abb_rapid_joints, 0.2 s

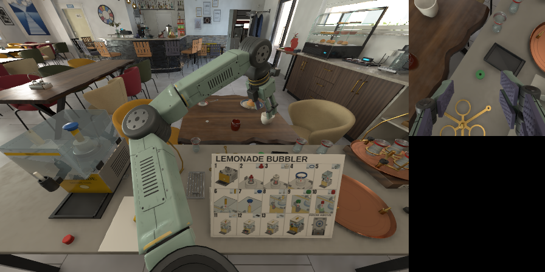R joints -19 106 65 90 76 84 -7, 704 -343 313, 17 -47 -86, -94 -35 0, 60. Torso joints 596. Base. Camera 241 -14 578, 77 -13 -62, -16 -99 0
MoveAbsJ [-19.5,106.2,65.2,89.7,76.4,83.7,-7.3], vmax, fine, tool0;
g_MoveTo 59.8;
Set_torso [596.4];
Set_base [0.0,0.0,0.0];

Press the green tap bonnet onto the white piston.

MoveAbsJ [-14.3,102.5,67.4,85.0,76.8,82.2,3.4], vmax, fine, tool0;
Set_base [0.0,0.1,0.0];
